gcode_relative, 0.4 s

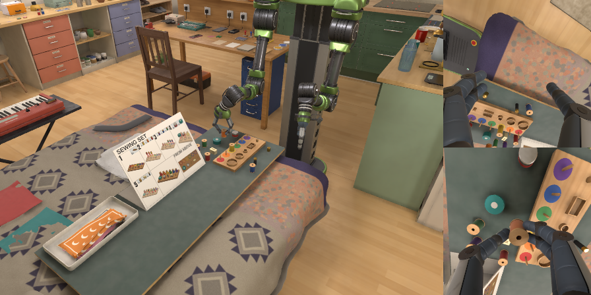R 563 -188 107, -2 4 -100, -34 94 4, 20, tips 0 -19 145, 12 18 146, -12 19 146. L 517 230 177, 1 0 -100, 94 34 1, 100, tips 0 59 146, 12 -58 146, -12 -58 146. Base. Camera 1828 671 1042, -68 -47 -56, -56 83 -1

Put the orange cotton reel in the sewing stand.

T1 G91 G1 X45.1 Y37.2 Z-3.8 A0.0 B0.0 C0.0 S5.3
T2 G91 G1 X0.2 Y0.3 Z-0.2 A0.0 B0.0 C0.0 S99.9
